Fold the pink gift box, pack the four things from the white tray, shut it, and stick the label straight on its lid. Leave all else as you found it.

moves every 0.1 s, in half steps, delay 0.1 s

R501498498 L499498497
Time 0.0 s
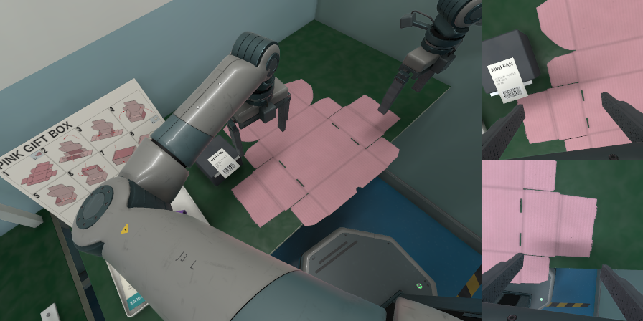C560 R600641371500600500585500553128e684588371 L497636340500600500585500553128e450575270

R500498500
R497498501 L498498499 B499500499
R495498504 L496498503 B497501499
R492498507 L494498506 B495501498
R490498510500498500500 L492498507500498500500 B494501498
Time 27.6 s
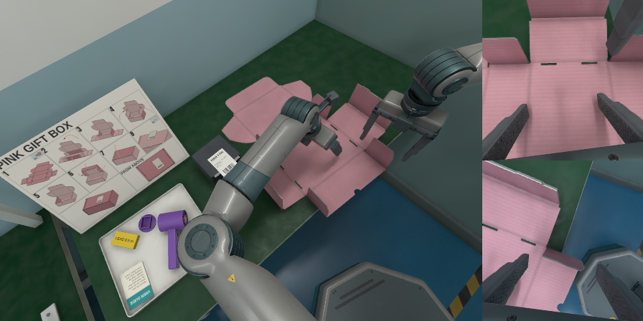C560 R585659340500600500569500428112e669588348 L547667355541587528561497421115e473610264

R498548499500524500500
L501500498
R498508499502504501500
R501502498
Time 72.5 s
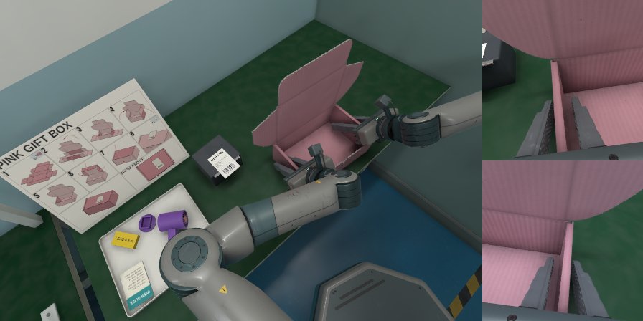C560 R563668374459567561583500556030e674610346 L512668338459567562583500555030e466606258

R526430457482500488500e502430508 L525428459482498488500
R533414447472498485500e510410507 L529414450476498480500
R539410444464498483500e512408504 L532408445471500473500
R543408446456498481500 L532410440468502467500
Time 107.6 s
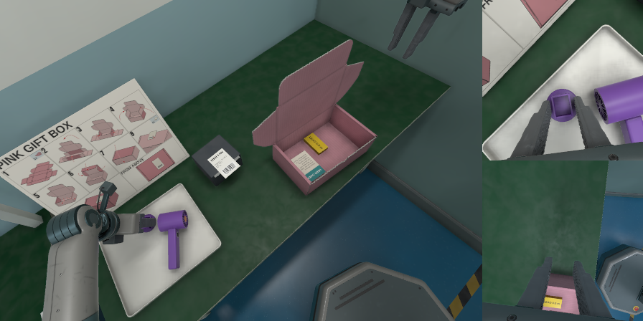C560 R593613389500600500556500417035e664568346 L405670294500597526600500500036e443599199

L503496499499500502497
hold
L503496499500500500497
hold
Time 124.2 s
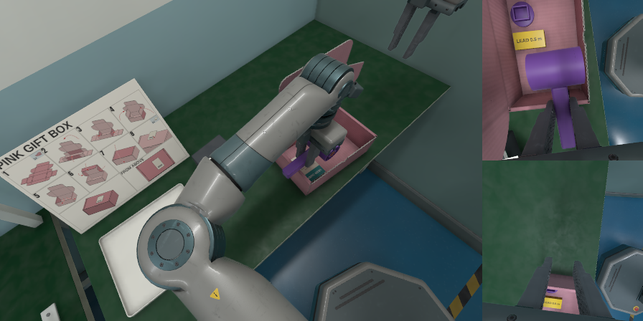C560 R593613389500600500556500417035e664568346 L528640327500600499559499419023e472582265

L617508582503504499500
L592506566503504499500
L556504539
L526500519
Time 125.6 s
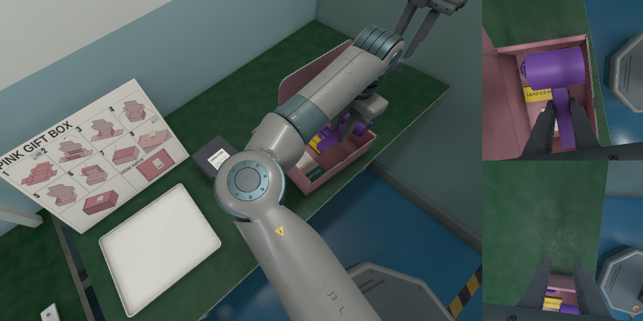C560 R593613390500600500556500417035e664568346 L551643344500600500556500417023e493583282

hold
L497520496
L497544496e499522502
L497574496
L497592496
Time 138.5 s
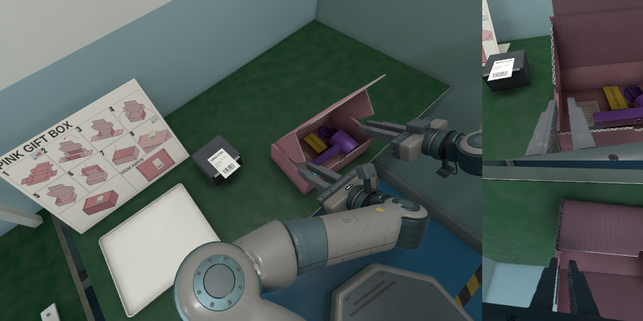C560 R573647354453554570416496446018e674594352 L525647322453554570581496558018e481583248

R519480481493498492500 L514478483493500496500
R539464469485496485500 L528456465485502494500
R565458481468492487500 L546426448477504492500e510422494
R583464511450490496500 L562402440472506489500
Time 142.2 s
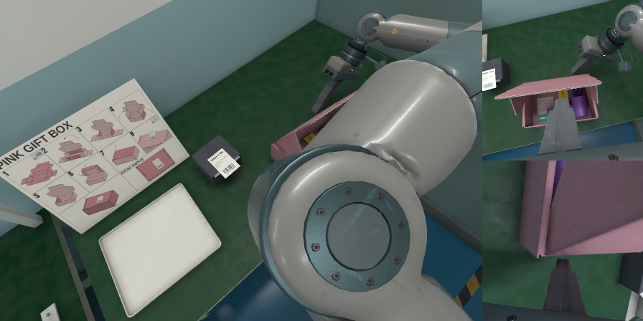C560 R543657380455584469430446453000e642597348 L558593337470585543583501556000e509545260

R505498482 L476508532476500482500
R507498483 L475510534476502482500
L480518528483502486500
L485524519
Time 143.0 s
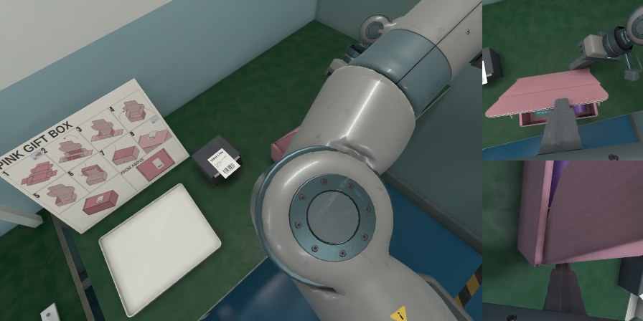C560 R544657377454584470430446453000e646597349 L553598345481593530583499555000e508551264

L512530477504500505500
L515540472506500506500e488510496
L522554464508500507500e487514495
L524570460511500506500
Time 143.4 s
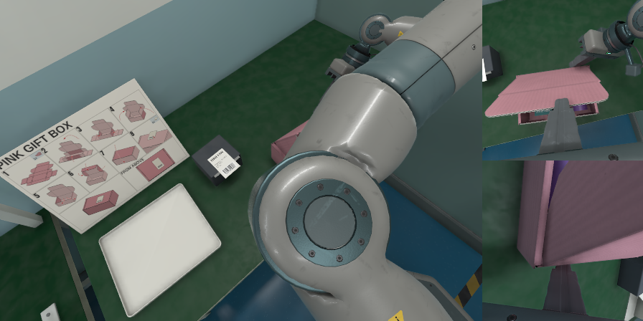C560 R544657377454584471430446453000e645597349 L556601341478592533583500556000e507552263

L521582466512500507500
L511590479511500508500
L502592492513500509500
L498584499513500509500
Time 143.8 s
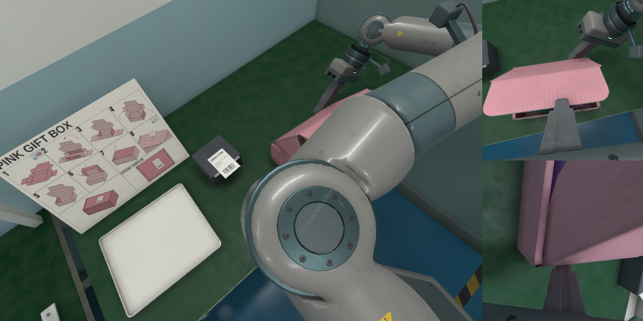C560 R544657377454584471430446453000e645597349 L559611336475589538583499556000e506555263

L494576506514500508500
L492566511512500507500
R502498496 L486554517511500506500e497532510
R500494500 L484542521510500507500
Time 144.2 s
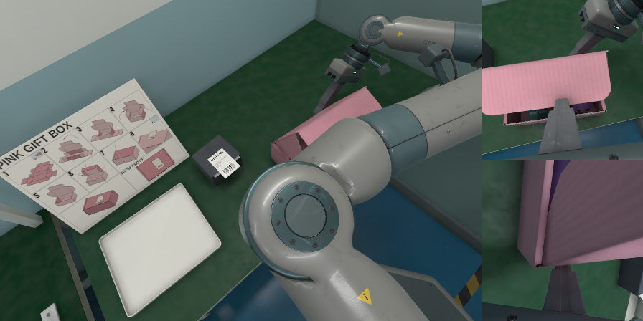C560 R544657377454584470430446453000e646597349 L558625337471584545583499556000e504563266

R493474510 L482532524510500507500
R487446516 L483528523508500507500
R491412509 L487518516507500504500
R502390492
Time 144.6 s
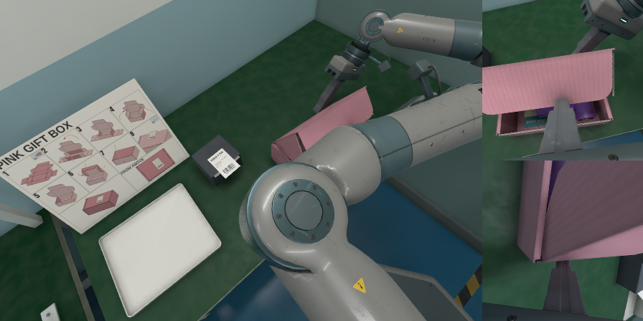C560 R543652379454584470430446453000e643594349 L556631341468581549583500556000e504566267

R512390477500500500500 L496502503
R516402466 L498500499
R516418461e528452504
R516428458
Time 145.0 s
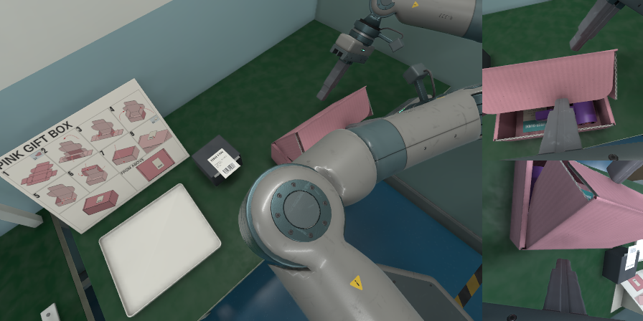C560 R544637376454584471430446453000e646587349 L555631341467580550583499556000e504566267

R524446452
R529466445
R528484456
hold
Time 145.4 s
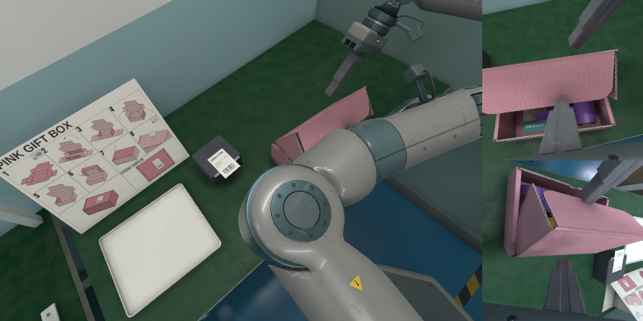C560 R548628368454584471430446453000e656580351 L555632341467580550583499556000e504566267

hold
hold
hold
hold
hold
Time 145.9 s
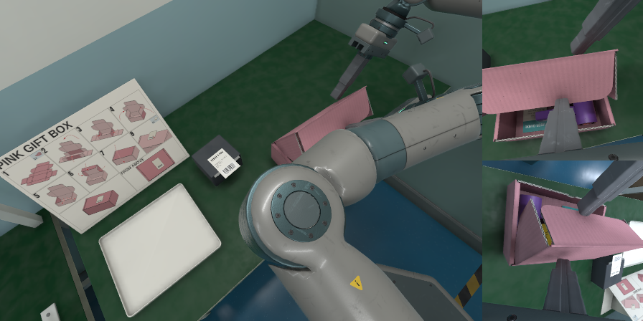C560 R550627366454584470430445453000e657580351 L555632341467580550583499556000e504566267

R497498496
hold
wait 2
R509508484 L503520490517500511500
R518520471 L509540484530500521500
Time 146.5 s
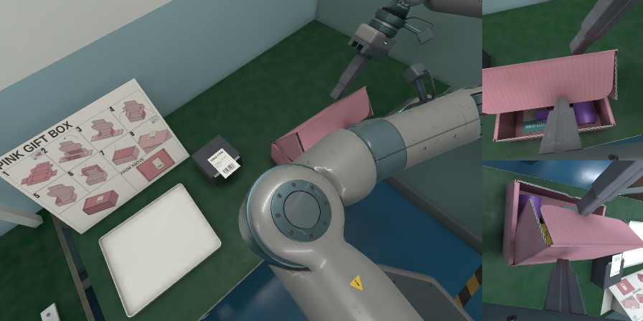C560 R549627366454584470430445453000e657580351 L555632341467580550583499556000e504566267

R523526465 L514554478532502522500
R520526468 L515554481522502514500
R517526473 L511548483e516532517
R514528474 L508544489
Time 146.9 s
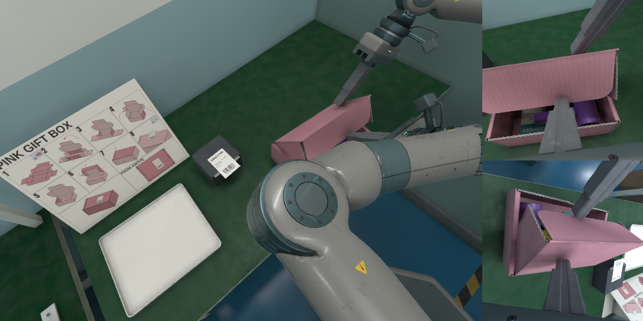C560 R553631362454584470430445453000e663582351 L557639339460568561583500555000e508572271

R512530477 L505538491502500501500
R512532477 L503530495
R510534481 L502520492
R510534482 L507508488
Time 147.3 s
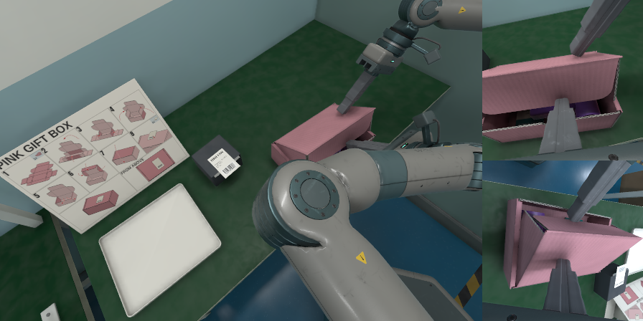C560 R555636358454584470430445453000e667584352 L558646337459567562583500555000e509575272

R509536484 L516494470497500496500
R508538486 L523482453493502496500
R507538488 L506474447482510499500e481466481
R505538491 L478474445470524504500
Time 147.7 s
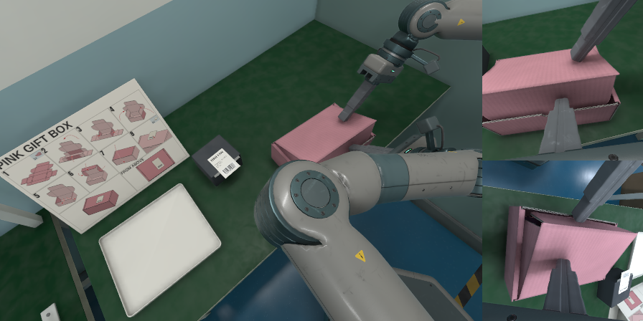C560 R556641356454584470430445454000e669587352 L561645333461569561584500555000e508574272

R504538493 L444470440455538508500
R501536494 L418470433444550511500
R499530497 L396472432443560517500
R499526497 L379478437449566523500e399460380
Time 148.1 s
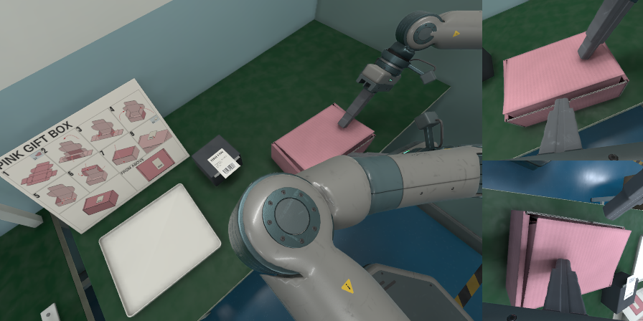C560 R557646355454584470430445454000e670589352 L554641325467579552591513538000e499567263

L363486451459572530500e402472374
R499504502 L348494461468576535532e410484372
R504472514502500496500 L340500468473578538500e417498371
R510442533507500492500 L337504473475576539500e425502373
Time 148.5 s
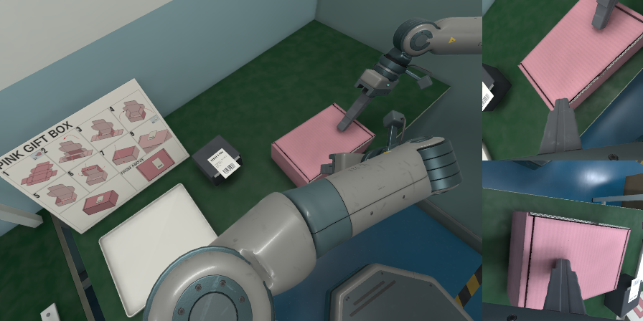C560 R557649355454584470430445453000e670591352 L533639316473587542595532496010e483561242

R519434562510500485500 L338510485478570540500
R529446581514500478500 L336514500483560543500
R524470570512500482500 L337522519491546545500
R516486543 L341528533496534546500e477528463
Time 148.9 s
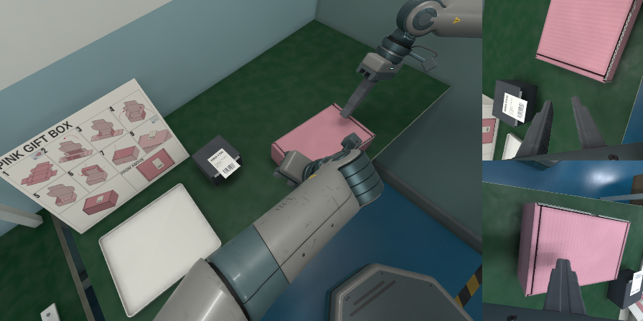C560 R560641365462589474426454451000e665583352 L503641314470585543573549453032e470563220

L366528534499524540500e484528480
L395520530501518532500e492522493
L435510519502510522500e493518496
Le497508501
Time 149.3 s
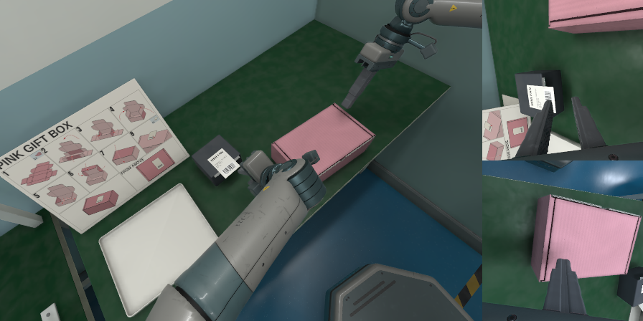C560 R561640369465591476425458450000e664582352 L484645318460579546556561443032e468566217

L491500504502502505500
hold
hold
hold
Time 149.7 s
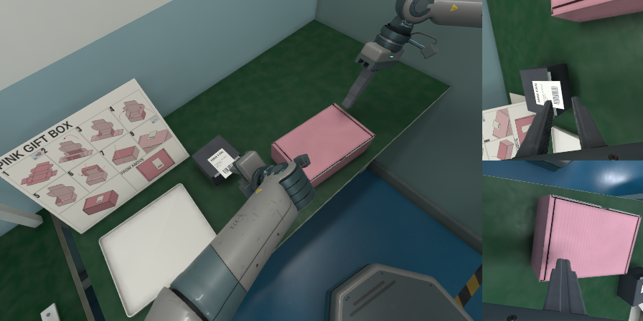C560 R561640368465591477425458450000e664582352 L479646320457577548551564443032e468567217

L501498498
hold
R503498499 L503498499
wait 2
L498508504
L493522510
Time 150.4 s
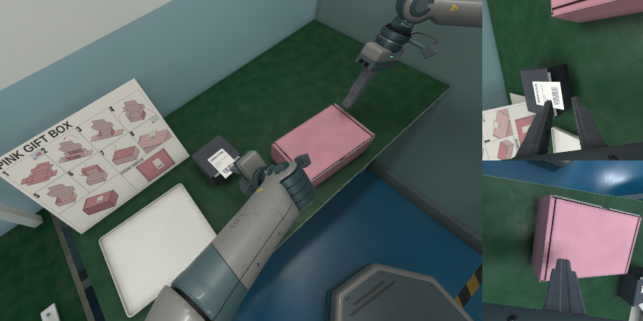C560 R561640369465591477425458450000e664582352 L479646320457577548551564443032e468567218

L485536519
L478544529
L468538537502502501500
L464530542
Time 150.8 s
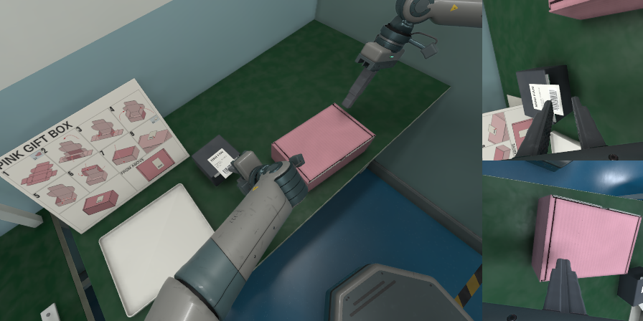C560 R561640369465591477425458450000e664582352 L477652323457577547551564443032e468570220

L467516537
L476506528e507504520
L486492517e508496515
L493482508500500500468
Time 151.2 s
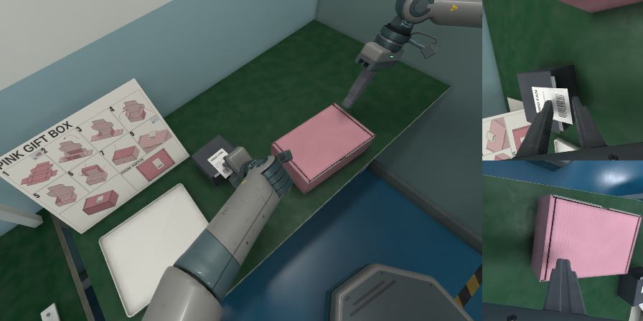C560 R561640369465591477425458450000e664582352 L471655330457577548551564443032e469573223

L500478500
L504480497
L507492492
hold
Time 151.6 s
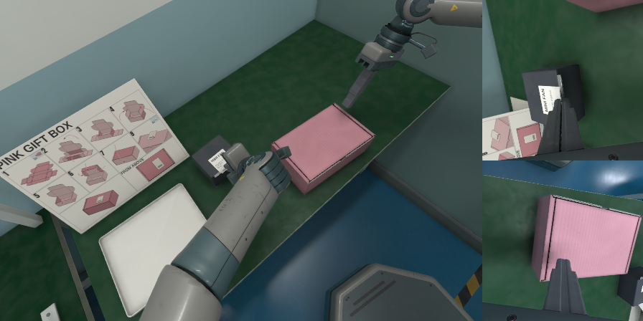C560 R561640369465591477425458450000e664582352 L471652330458577548551564443000e469571223

L502496496
L501494498
L498476504
L493454508
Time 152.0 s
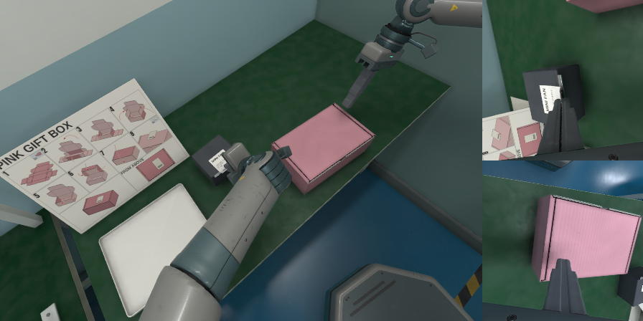C560 R561640369465591477425458450000e664582352 L471651330458577548551564442000e469571223

L487426516
L481410522
L480412524e513460505
L482426520e512466507
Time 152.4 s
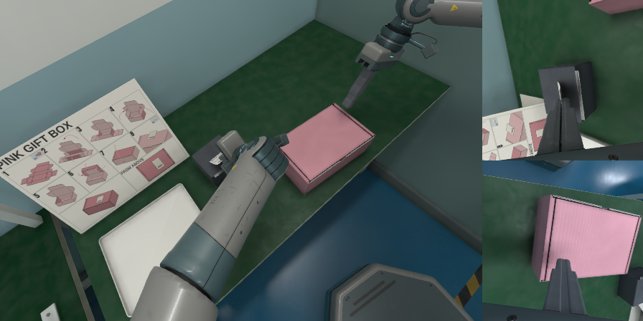C560 R561640369465591477425458450000e664582352 L468639333458577548551564442000e470565222

L489454512
hold
L500490500
hold
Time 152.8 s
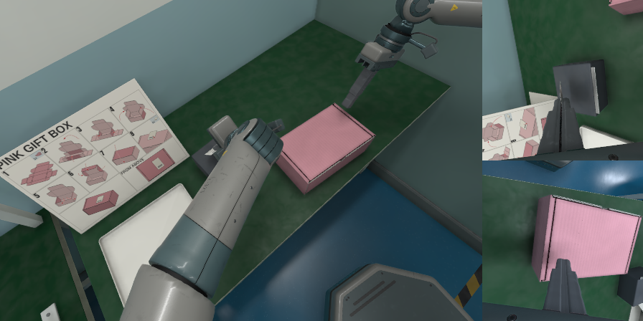C560 R561640369465591477425458450000e664582352 L467633335458577548551564442000e471562222

hold
hold
L523484503
L550472509500502500500
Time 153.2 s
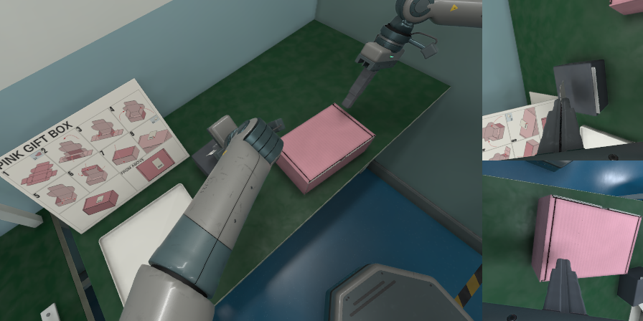C560 R561640369465591477425458450000e664582352 L467633335458577548551564442000e471562222

L595472517500504500500
L631480523500506500500e537476561
L655490529500508500500e549476578
L664496529500508500500e556478585
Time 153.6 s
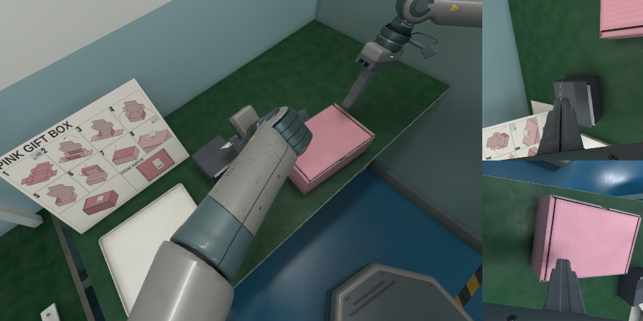C560 R561640369465591477425458450000e664582352 L482629338459577549550564441000e475559227

L668498529500510500500e562482591
L668500529500510500500e570484593
L668498529500510500500e577486594
L668500529500508500500e585488596
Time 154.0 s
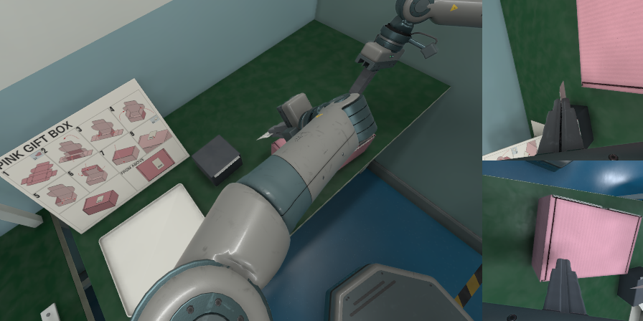C560 R561640369465591477425458450000e664582352 L512629344461577551546564439000e487554245

L668498529500508500500e590492594
L664498529501508498500e593494589
L642498524501508498500
L611498517
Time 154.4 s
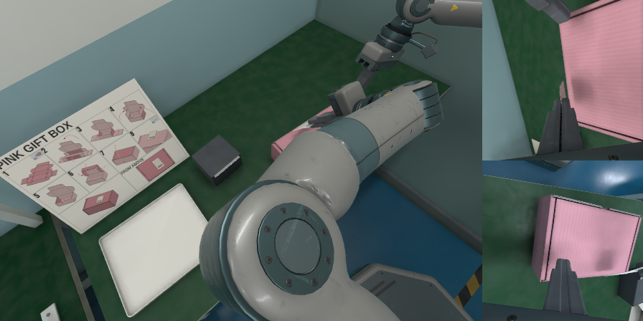C560 R561640369465591477425458450000e664582352 L535629348463577553544564437000e498553256

L568498509500504500500
L534498505
hold
hold
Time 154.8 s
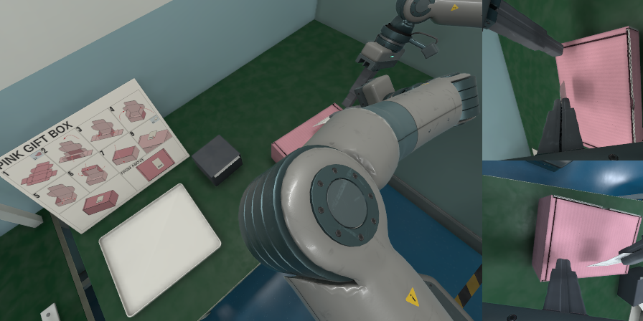C560 R561640369465591477425458450000e664582352 L547629351464577554542564436000e507552264

hold
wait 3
L497498496
hold
hold
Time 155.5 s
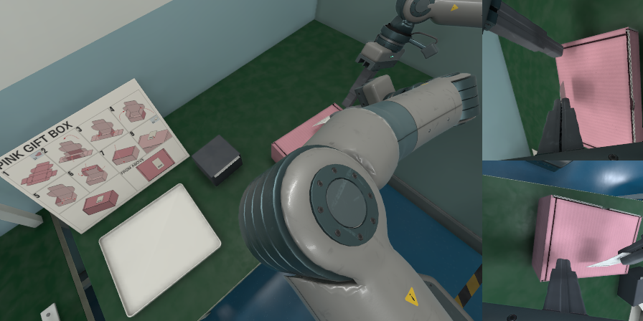C560 R561640369465591477425457450000e664582352 L547629351465577554542564436000e507552263

hold
L497510496
L498522495
L500536491
L503544486
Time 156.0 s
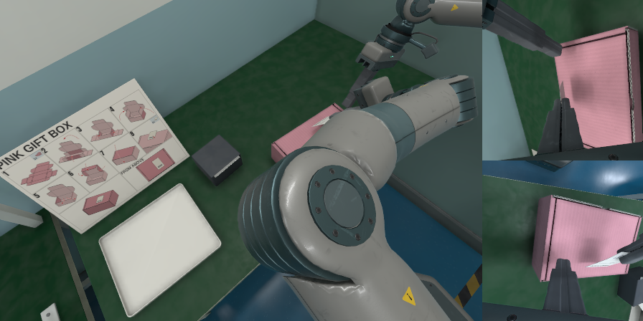C560 R561640369465591477425457450000e664582352 L547632350465577554542564436000e507554264

L510548478
L514548474e501524512
L515548472
L513548475
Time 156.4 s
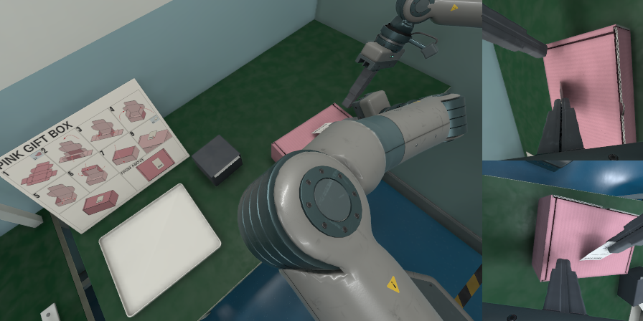C560 R561640369465591477425457450000e664582352 L548639347465577554542564436000e507558266

L511544479
L508536486
hold
L503510495500500500512
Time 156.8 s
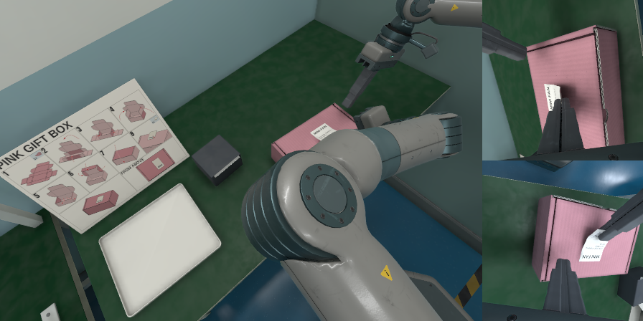C560 R561640369465591477425457450000e664582352 L550646345465577554542564436000e507561267

L502500496
L502494492
L502476479
R497498496501500498522 L497456460499500497500
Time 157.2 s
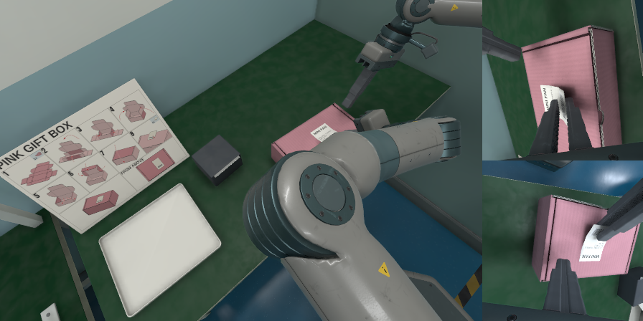C560 R561640369465591477425457450000e664582352 L550647344464577554542564436012e507562268

R486504488507502492500 L471440436492500493500e455450444
R469512477511502483500 L440434418483500489500e428448415
R449522463519500474500 L414432406478500486500e407452391
R436528454523500465500 L403436402476500485540e402464379
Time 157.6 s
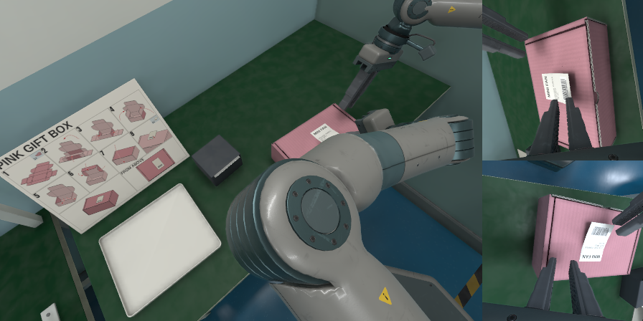C560 R559641367469593480422463449022e658579351 L545638334467580550544560433012e498553256

R429532450526500460500 L393442408475500484540e405476373
R429532450527502458500 L386450416475500484540e411490375
R438526455524502463500 L377458429473500483512e417504380
R451520464520500472500 L368468438473500483500e427516390
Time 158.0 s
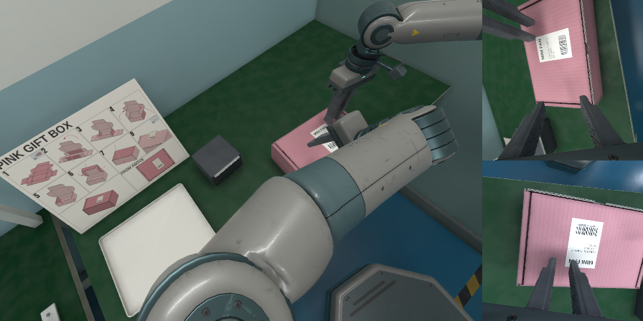C560 R549646360487599491417485446022e641575347 L530630321474588540548548426058e486550240

R471522478513500484500 L364474445471500482500e439524403
R488526489507500492500 L367476451473500483500e451526419
R497520496 L386480459476500485500e464522440
L411482468482500488500
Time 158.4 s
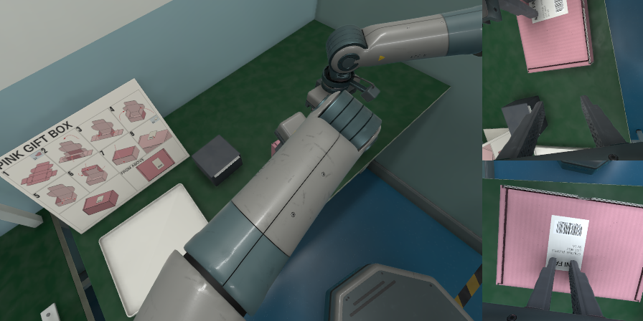C560 R542651356500600500416500445022e626574341 L506625311485596524553528420061e474553220

R503496499 L444490477
R505488496
R518488476
R531490455
